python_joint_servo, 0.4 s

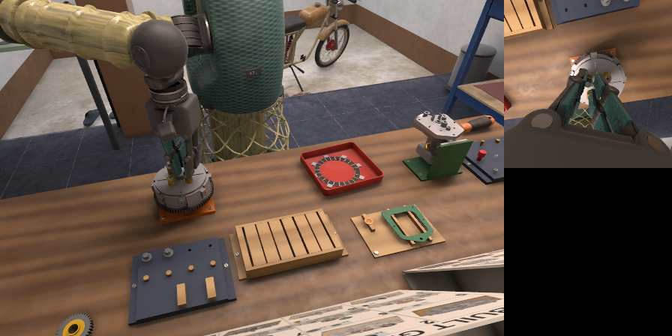R joints 125 51 65 98 -69 -90 -107, 746 -308 121, 0 0 -100, -52 -86 0, 15. Torso joints 457. Base. Camera 1266 -307 529, -73 19 -65, 29 96 -4
arm.servo_j([2.175, 0.892, 1.130, 1.716, -1.205, -1.570, -1.860])
arm.gripper.move(0.015)
torso.move(0.457)
base.move(0.000, 0.000, 0.000)

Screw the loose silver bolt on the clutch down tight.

arm.servo_j([2.147, 0.901, 1.156, 1.721, -1.223, -1.575, -2.125])
arm.gripper.move(0.000)
